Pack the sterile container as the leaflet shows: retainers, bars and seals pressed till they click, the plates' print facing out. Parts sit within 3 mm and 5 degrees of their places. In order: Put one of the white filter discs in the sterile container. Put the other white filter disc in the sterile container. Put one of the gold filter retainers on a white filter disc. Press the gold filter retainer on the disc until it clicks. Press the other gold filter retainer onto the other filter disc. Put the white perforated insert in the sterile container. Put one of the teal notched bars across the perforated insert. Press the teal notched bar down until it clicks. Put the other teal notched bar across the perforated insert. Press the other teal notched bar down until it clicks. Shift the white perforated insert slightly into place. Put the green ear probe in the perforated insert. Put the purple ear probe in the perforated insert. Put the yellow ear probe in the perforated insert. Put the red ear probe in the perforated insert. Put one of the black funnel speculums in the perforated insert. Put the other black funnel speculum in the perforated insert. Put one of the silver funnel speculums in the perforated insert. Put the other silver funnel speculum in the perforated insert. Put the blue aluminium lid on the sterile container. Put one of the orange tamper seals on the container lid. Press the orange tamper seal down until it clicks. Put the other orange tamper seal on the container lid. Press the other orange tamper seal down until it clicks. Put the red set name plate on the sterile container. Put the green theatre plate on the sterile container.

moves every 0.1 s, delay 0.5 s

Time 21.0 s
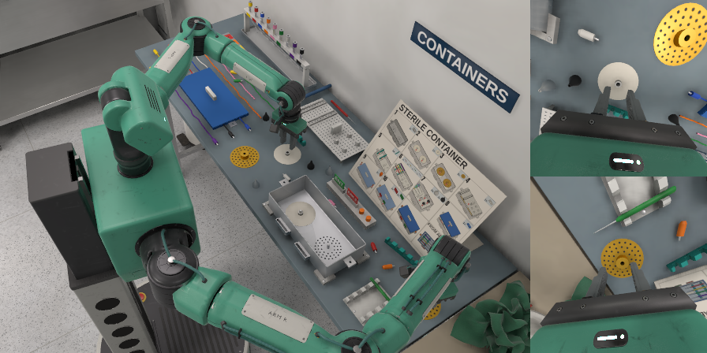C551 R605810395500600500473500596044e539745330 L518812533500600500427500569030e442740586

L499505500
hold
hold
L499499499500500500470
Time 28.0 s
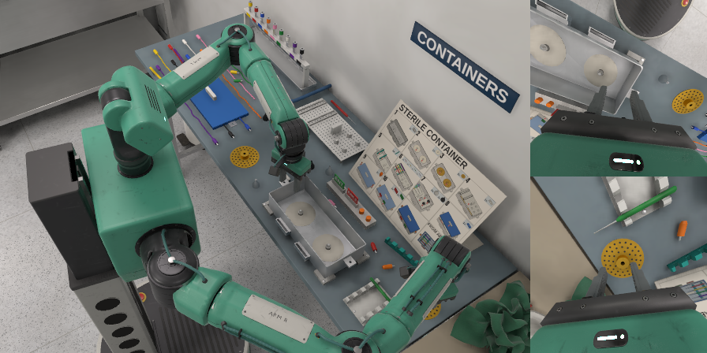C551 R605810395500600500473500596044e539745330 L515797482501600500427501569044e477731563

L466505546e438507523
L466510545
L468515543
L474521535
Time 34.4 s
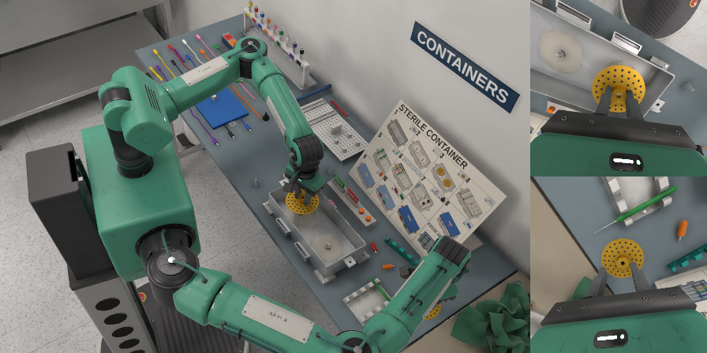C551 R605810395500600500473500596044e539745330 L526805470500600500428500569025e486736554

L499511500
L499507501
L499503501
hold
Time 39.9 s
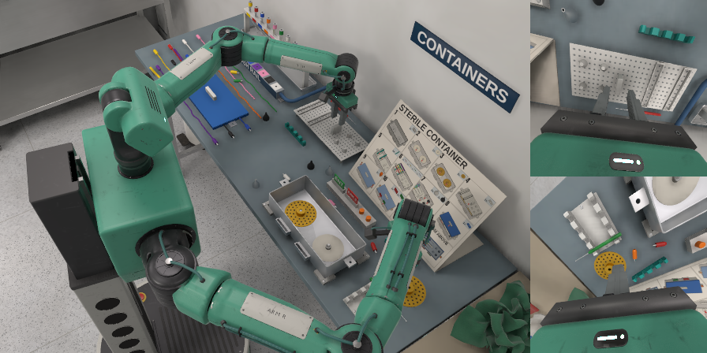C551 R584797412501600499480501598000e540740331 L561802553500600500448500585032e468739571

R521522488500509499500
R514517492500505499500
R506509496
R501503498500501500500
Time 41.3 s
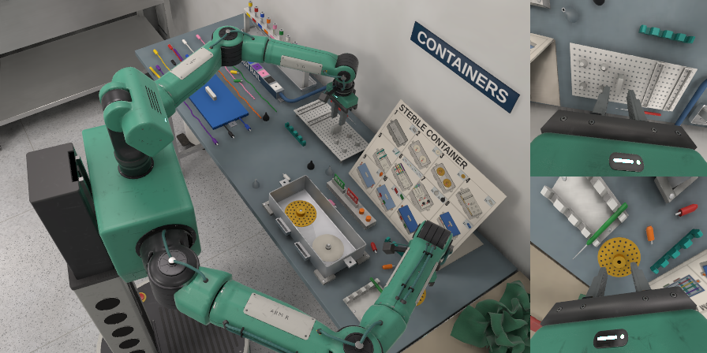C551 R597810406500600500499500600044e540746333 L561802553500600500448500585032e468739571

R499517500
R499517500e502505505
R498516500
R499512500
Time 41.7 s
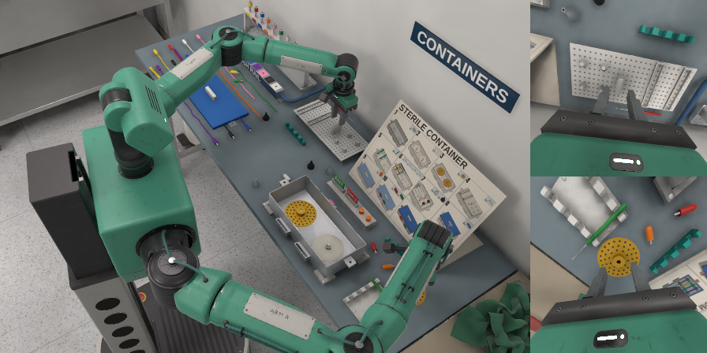C551 R597810406500600500499500600044e541746333 L561802553500600500448500585032e468739571

R499508500
R499504500
R499501500
R499500500
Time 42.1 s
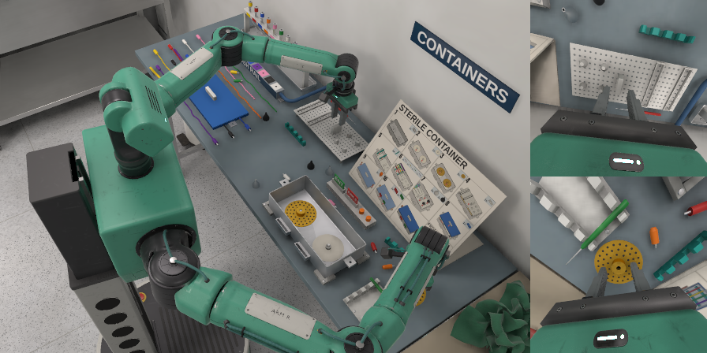C551 R597818406500600500499500600044e541749333 L561802553500600500448500585032e468739571

R499499500500500499460
R499499500500500499460
R499499500500500500468
hold
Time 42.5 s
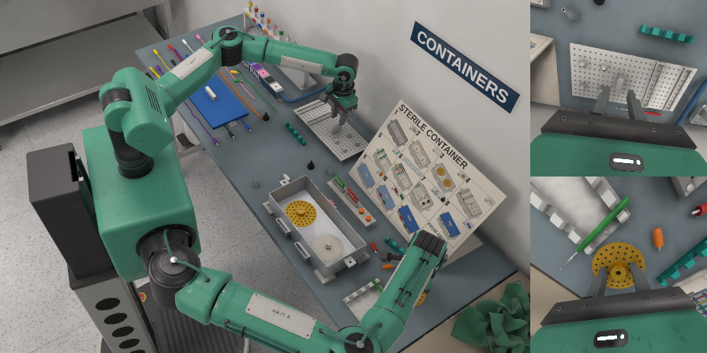C551 R597821406500600500499500600044e541750334 L561802553500600500448500585032e468739571

R499498500
R499494500
R499488500
R499476500
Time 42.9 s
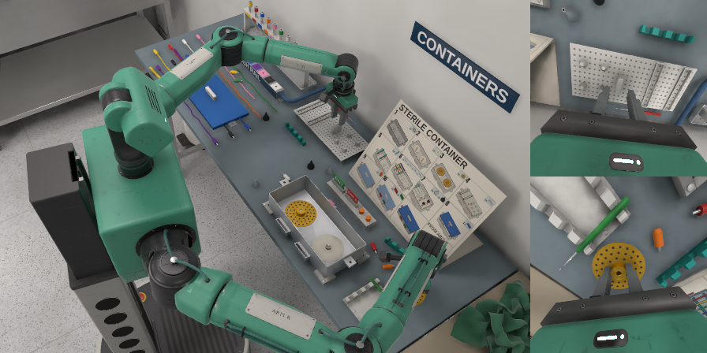C551 R597821406500600500499500600027e541750334 L561802553500600500448500585032e468739571

R498463501
R494455503500501500500e501481500
R488455506500503500500
R475469514500504500500
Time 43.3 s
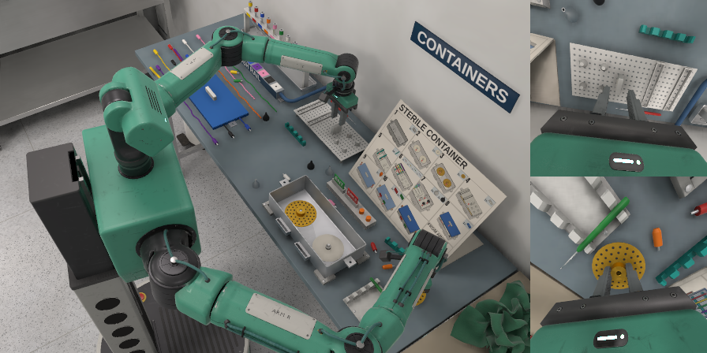C551 R597821406500600500499500600027e541750334 L561802553500600500448500585032e468739571

R463487523500505500500
R457498527500505500500
R456500527500505501500e503499507
R456500527500506501500e505497512
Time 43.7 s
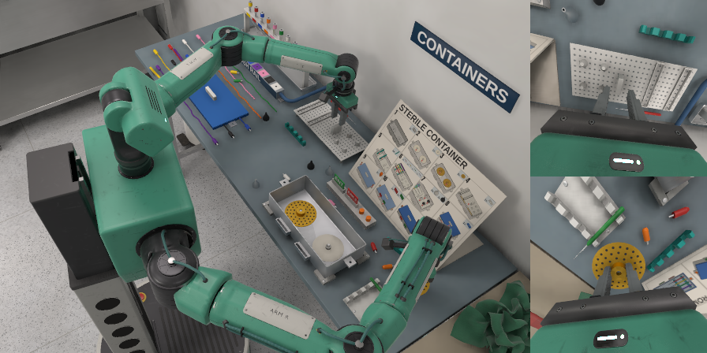C551 R596805407500600500500500600027e540745333 L561802553500600500448500585032e468739571

R456499528500506500500
R456498528501505500500
R456499527501505500500
R456499527500505500500
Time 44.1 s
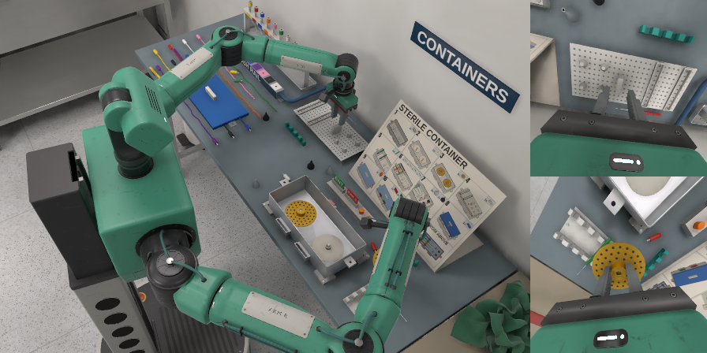C551 R580799417501600500508500600027e541742333 L561802553500600500448500585032e468739571

R458500526500505501500
R466503521501504501500e506499519
R475507515501503500500e505502515
R487505507e503503509 Le502502498
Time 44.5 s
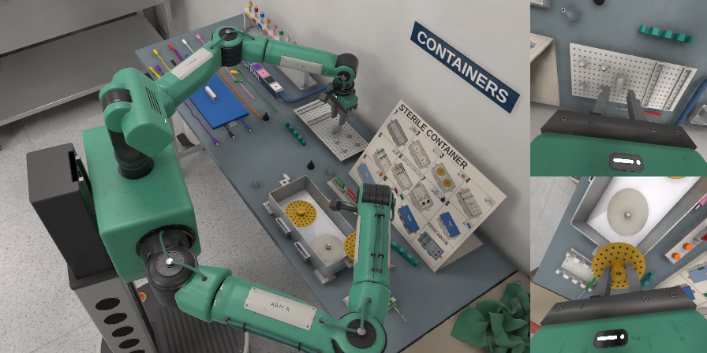C551 R564799427500600500515500599027e542741337 L561802553500600500448500585032e468739571

R495502501
hold
hold
hold
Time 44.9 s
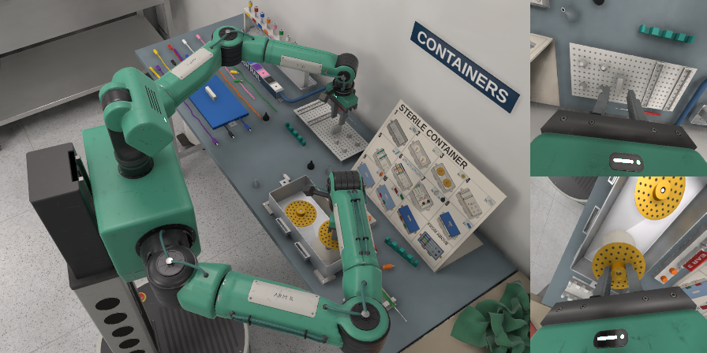C551 R546800439500600500523500597027e545741346 L561802553500600500448500585032e468739571

hold
R500500499
hold
hold
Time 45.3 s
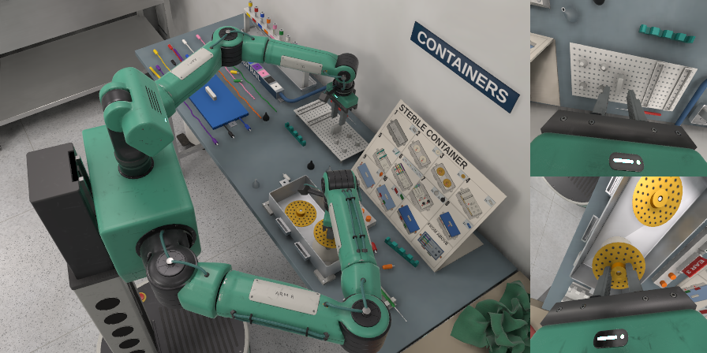C551 R544802440500600500523500597027e546741347 L561802553500600500448500585032e468739571

hold
R498506498
R498514498
R498520498
R499522498
R499523498
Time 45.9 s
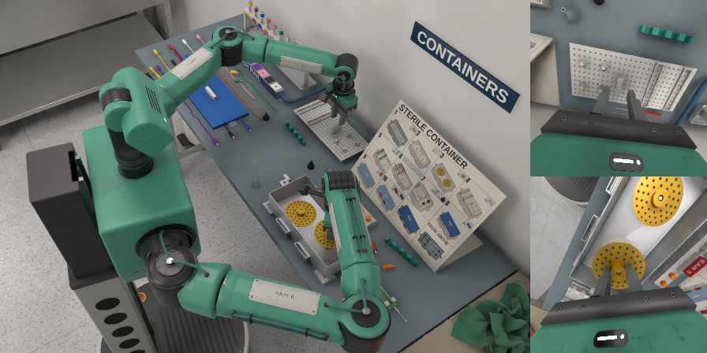C551 R545802440500600500523500597027e546741347 L561802553500600500448500585032e468739571

R499521499
R499518499
R499514500
R499509500
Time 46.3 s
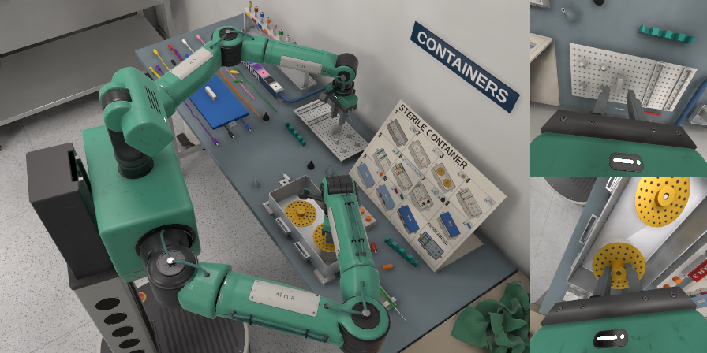C551 R544806439500600500523500597027e546744347 L561802553500600500448500585032e468739571

R499504500
hold
hold
R499499499
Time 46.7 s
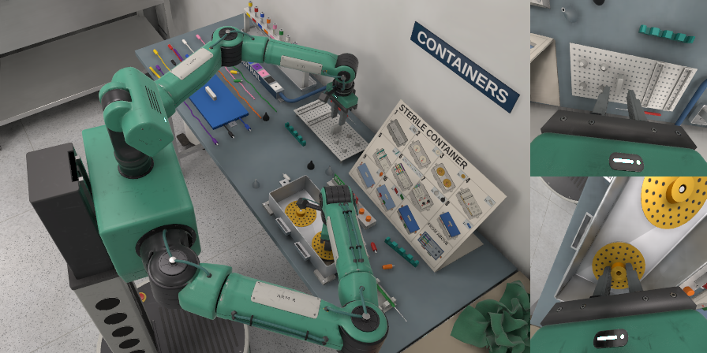C551 R544817439500600500523500597027e546749347 L561802553500600500448500585032e468739571

hold
R499499499500500500511
hold
hold
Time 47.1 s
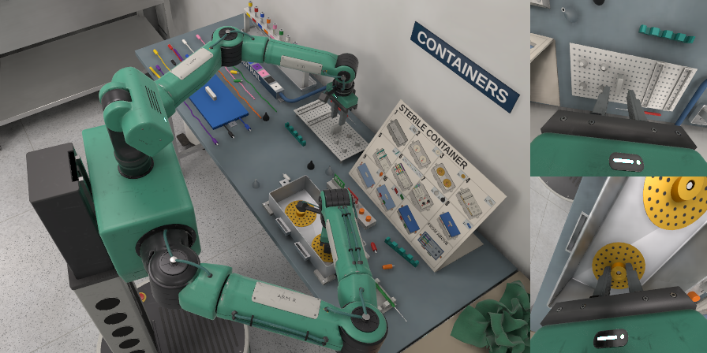C551 R544819439500600500523499597027e546751347 L561802553500600500448500585032e468739571

hold
R500500500
R500503500
R499507500e501500504
R499509499e500503503
R499513499e500506503
R499516499
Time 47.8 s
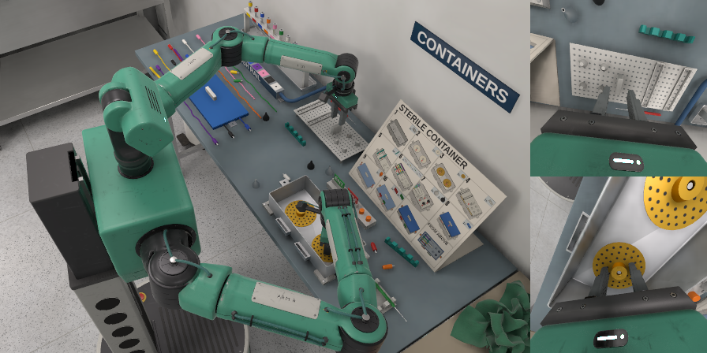C551 R544819439500600500523500597038e546751347 L561802553500600500448500585032e468739571

R499519499
hold
hold
hold
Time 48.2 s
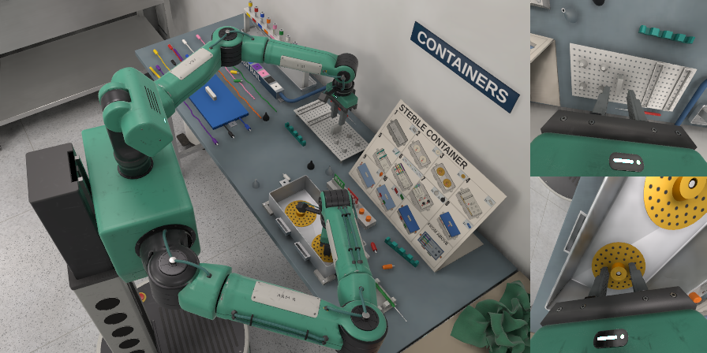C551 R544820439500600500523500597038e546751348 L560802553500600500448500585032e469739571

hold
R499512499
R499504499 L501500500
R499494499 L501505500
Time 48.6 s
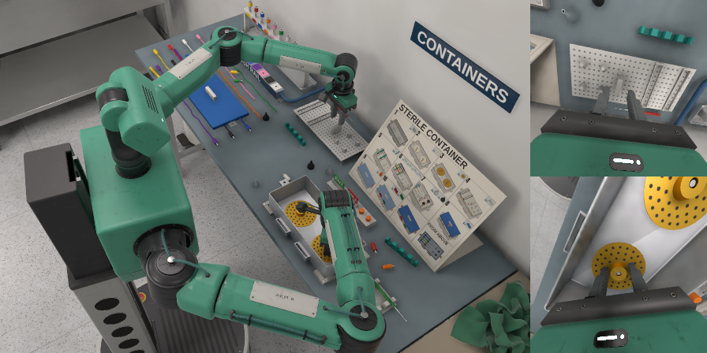C551 R544820439501600500523499597038e546751348 L560802553500600500448500585032e469739571

R500482499 L500511500500501500500
R504465499 L499515499
R512456498500501500488 L498516499
R528461497500507500500 L498516500
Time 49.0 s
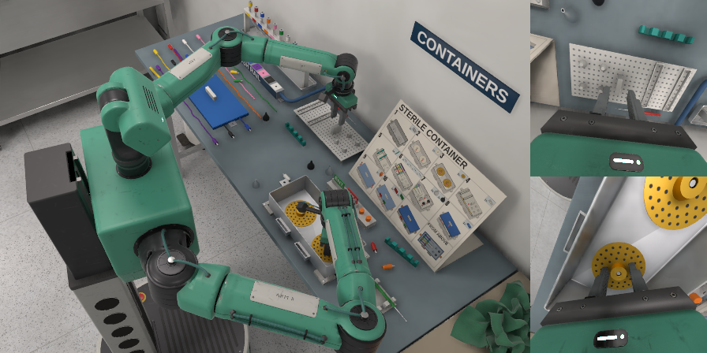C551 R544820439500600500523500597038e546751348 L560802553500600500448500585032e469739571

R542472497500514500500e500485501 L499514500e503506499
R551483497500518500500e501489504 L500509499e506504497
R554491496500519500500 L500505499e504503497
R554497496500519500500 Le504503497
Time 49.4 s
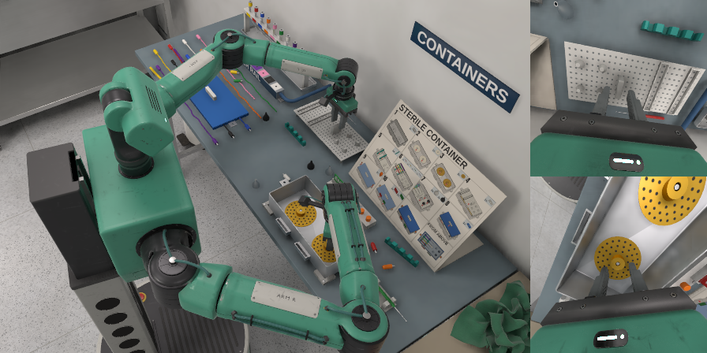C551 R546811439500600500523500597038e546748347 L561808553500600500448500586032e469741571

R554501496500519499500 L499500500501500500468
R553506496500519499500
R550511496500518499500
R538518497500514499500 L499499499
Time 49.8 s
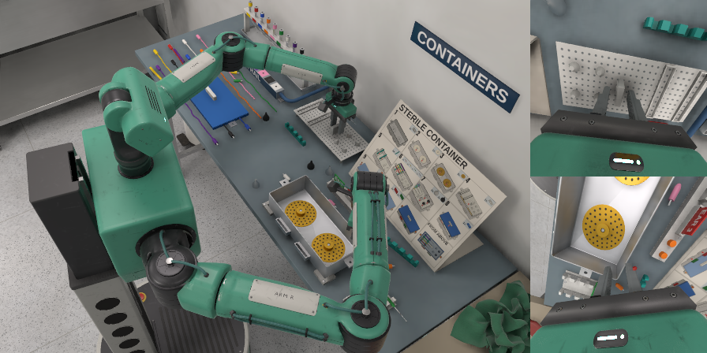C551 R562801438500600500540500592026e546741347 L561813554500600500448500586032e469743571

R524522498500510499500
R511516499
L499498499
L498495499
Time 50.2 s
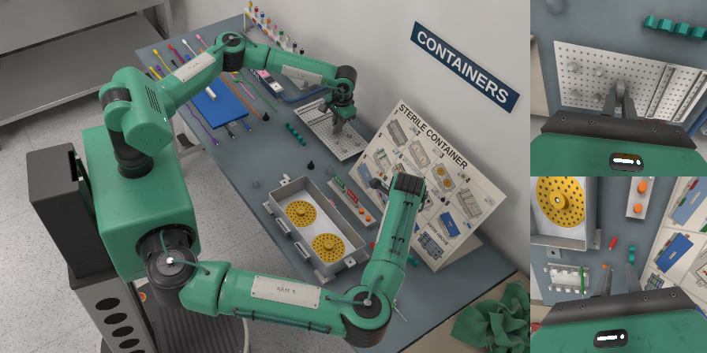C551 R588801436499600500567500575026e547742352 L561813554500600500448500586012e470744571

L498488499
L497474497
L494462494
L486456486
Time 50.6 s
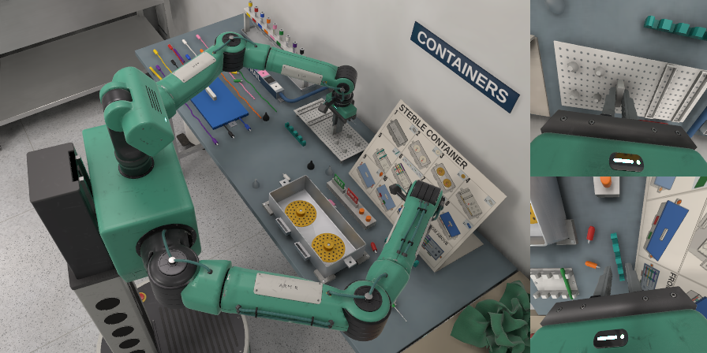C551 R598809436500600500575500566026e548746357 L561813554500600500448500586012e470744571

L478459477
L471468469
L467478464
L464487461
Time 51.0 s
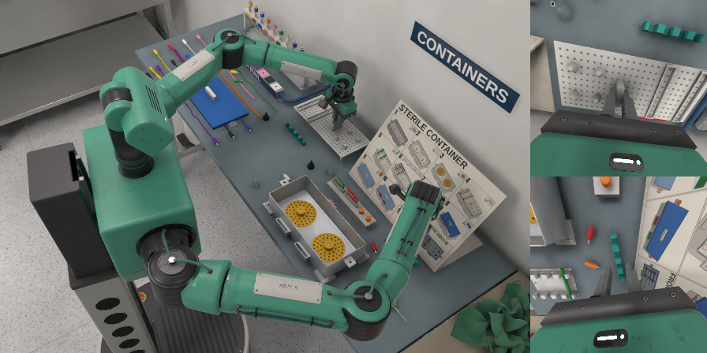C551 R598809436500600500575500566026e548746357 L561806553500600500449500586012e469741571

L463493459
L464497458e494495503
L467499456
L471500453
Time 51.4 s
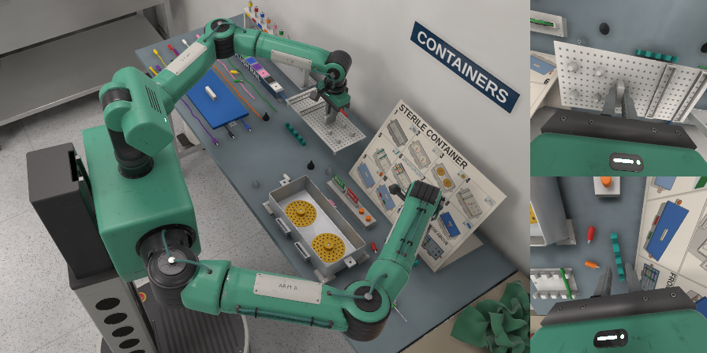C551 R598808436500600500575500566026e548746357 L553792544501600501448500586012e463734575

L476499450
L482499448
L488499447e527496481
L495500446e533496475
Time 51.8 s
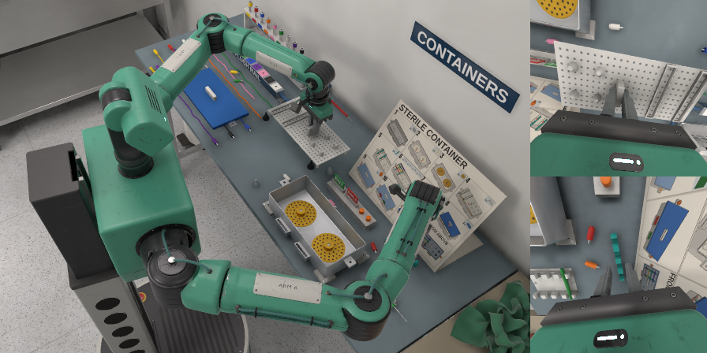C551 R598808436500600500575500566026e548746357 L538789528501600500448500586012e458731578

L501499446e536495470
L507499446
L512499448
L516499449
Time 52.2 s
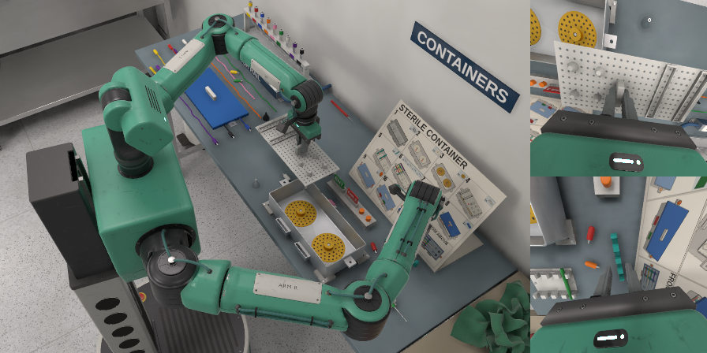C551 R598809436500600500575500566026e548746357 L527789504500600500448500586012e462730575

L517499449
L517500449
L517501451e528500455
L514503459
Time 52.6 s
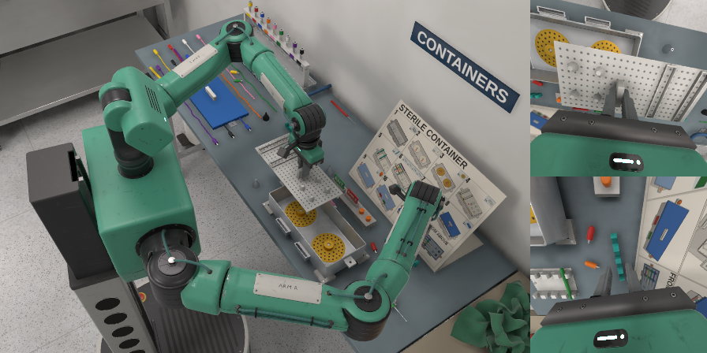C551 R598809436500600500575500566026e548746357 L528789481500600500448500586012e477728563

L510504470
L505503485
L501500496
hold
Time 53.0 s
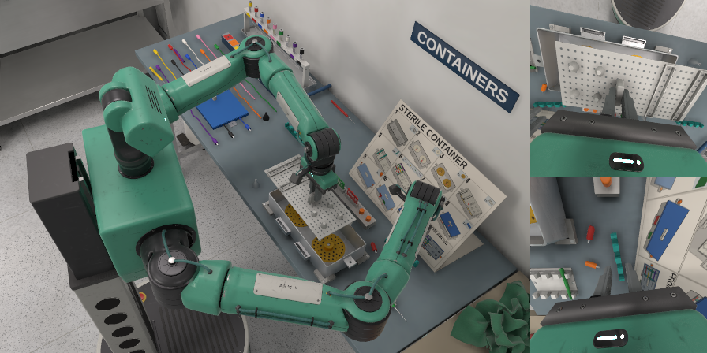C551 R598809435500600500575500566026e548746357 L536789459500600500448500586012e491728545

hold
hold
hold
L498499501
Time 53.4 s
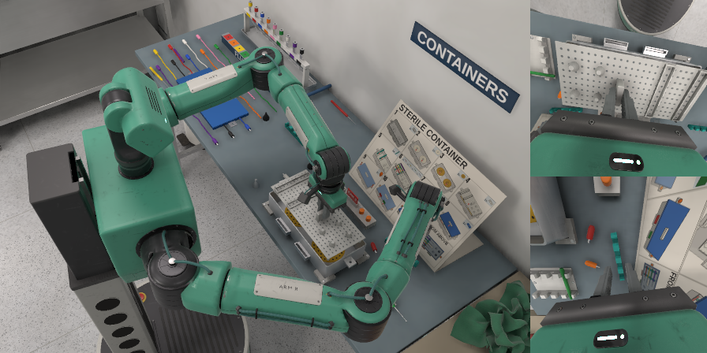C551 R598809435500600500575500566026e548746357 L540791448500600500448500586012e498729532

L498498502
hold
hold
hold
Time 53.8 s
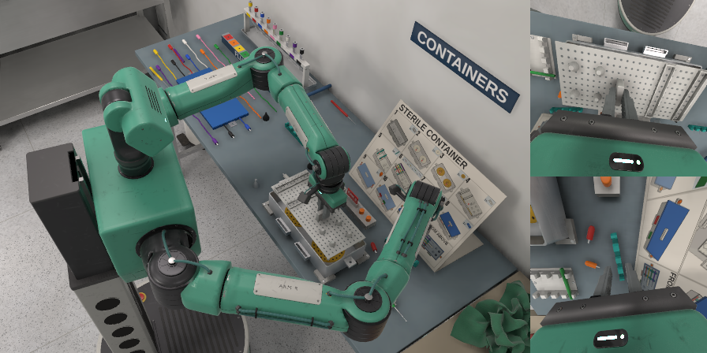C551 R598809435500600500575500566026e548746357 L540791448500600500448500586012e498729532

L499503501
L500508502500499500500
L500513502
L499515502
L498519501
